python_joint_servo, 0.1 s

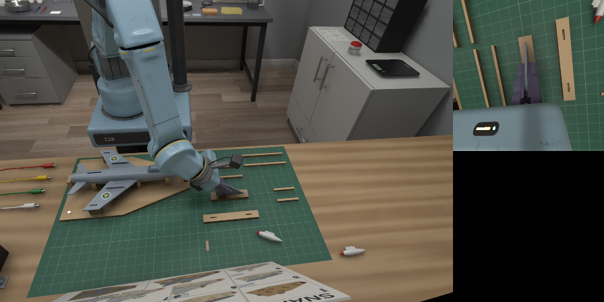R joints -19 43 5 123 85 39 11, 444 293 40, 0 65 -76, 100 1 0, 2. Torso joints 525. Base. Camera 852 205 583, -70 14 -70, 14 99 6
arm.servo_j([-0.338, 0.744, 0.091, 2.150, 1.484, 0.685, 0.193])
arm.gripper.move(0.002)
torso.move(0.525)
base.move(0.000, 0.000, 0.000)

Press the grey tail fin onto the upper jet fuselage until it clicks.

arm.servo_j([-0.338, 0.744, 0.092, 2.150, 1.483, 0.686, 0.194])
arm.gripper.move(0.000)
